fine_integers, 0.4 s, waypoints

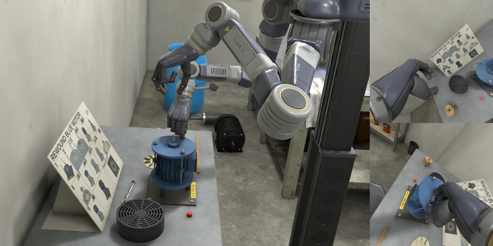R 397 -58 198, 0 0 -100, 19 98 0, 5, tips 18 31 107, 19 59 108, 6 43 74, -10 40 66, -22 39 59. L 435 219 481, 3 1 -100, -99 11 -2, 26, tips 15 -27 124, 24 -67 125, 7 -67 125, -10 -40 66, -21 -39 59. Base. Camera 406 1308 898, -1 -90 -43, -100 -2 5
39670,-5769,19774,2942,31272,56,516,1786,3126,10659,1862,5938,10804,635,4347,7433,-981,4000,6620,-2155,3873,5933,43497,21858,48087,-20801,23214,-175,2578,1538,-2657,12396,2380,-6722,12544,654,-6749,12538,-974,-4039,6566,-2106,-3925,5926,0,0,0

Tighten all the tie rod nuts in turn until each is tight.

39658,-5768,19753,2942,31272,57,0,1686,3634,10671,1885,5150,10817,632,4352,7448,-984,3991,6621,-2134,3876,5940,43491,21854,48090,-20802,23216,-183,2625,1540,-2659,12400,2391,-6723,12491,656,-6736,12535,-978,-4043,6581,-2079,-3926,5927,-12,-9,-1
